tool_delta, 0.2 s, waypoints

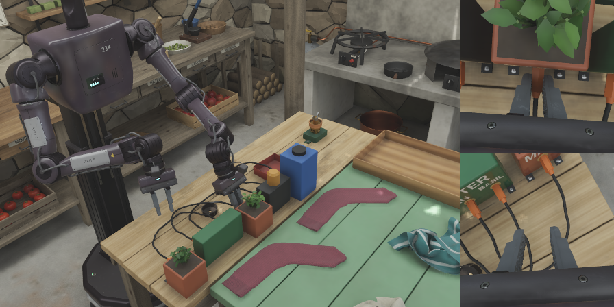R -269 866 1023, 14 93 -35, -93 0 -37, 30. L -39 960 1130, 28 92 -26, -68 0 -73, 13. Base. Camera 1014, -4 55 84, 100 7 0

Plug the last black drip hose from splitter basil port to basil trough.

R499501500 L498501498500500500488 B500500500
